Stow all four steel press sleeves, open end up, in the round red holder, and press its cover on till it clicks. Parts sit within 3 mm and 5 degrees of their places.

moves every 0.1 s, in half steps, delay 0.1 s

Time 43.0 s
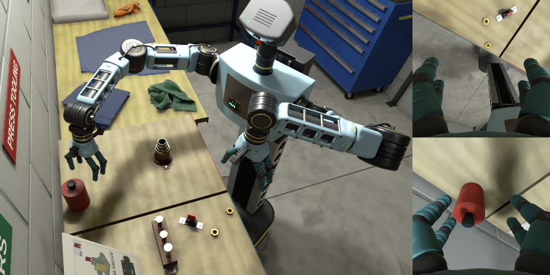C547 R409714405493598484590499455080t519452631i519547631m481548631r481453631e443655485 L536670380500600500425500566112t519566631i519434631m481434631r481566631e611630371

R454514465494512504500
hold
R492506494498504504500
hold
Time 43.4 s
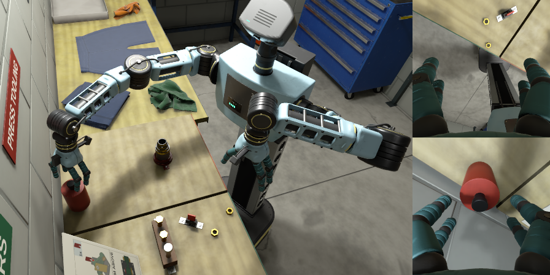C547 R399716397490598481586499448080t519452631i519547631m481548631r481453631e449660471 L536670380500600500425500566112t519566631i519434631m481434631r481566631e611630371

hold
R501500503499500502500
hold
hold
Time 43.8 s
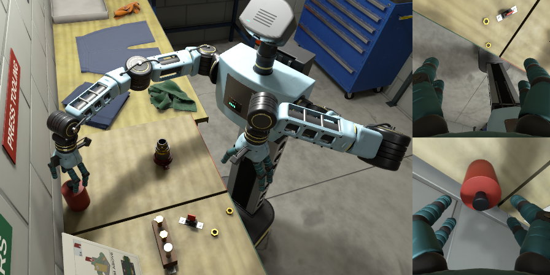C547 R399717397489598481585500448080t519452631i519547631m481548631r481453631e449660470 L536670380500600500425500566112t519566631i519434631m481434631r481566631e611630371

R503520503t500503500i500498500m500498500r500502500
R503544503t500506500i500490500m500489500r500511500
R503564503t500502500i500498500m500498500r500502500
R503568503
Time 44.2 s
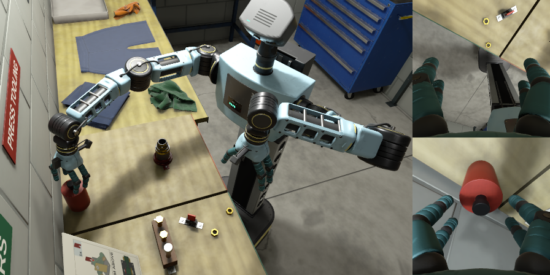C547 R398722397488597481585500448070t519456631i519542631m481542631r481458631e449663471 L536670380500600500425500566112t519566631i519434631m481434631r481566631e611630371

R503562503
R503550503
R503534503
R503520503t500505500i500496500m500495500r500505500
